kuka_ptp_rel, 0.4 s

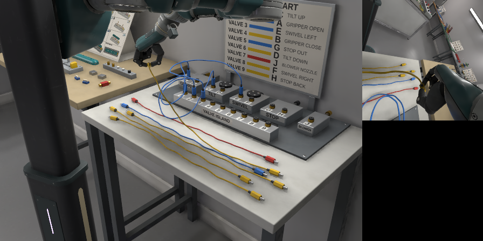R joints 77 48 -97 120 -84 47 120, 386 -8 177, 22 10 -97, -47 88 -1, 2, tips 18 34 107, 18 58 108, 6 45 62, -10 43 56, -22 42 51. Torso joints 839. Base. Camera -656 -643 600, 79 39 -46, 43 -90 -2

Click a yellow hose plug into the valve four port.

PTP_REL {A1 3.23, A2 4.51, A3 0.77, A4 -1.91, A5 5.45, A6 3.54, A7 18.21}
GRIP(0.0)
SET_thumb({thumb_x -0.2, thumb_y -4.5, thumb_z 2.5})
SET_index({index_x -0.6, index_y 3.9, index_z 2.5})
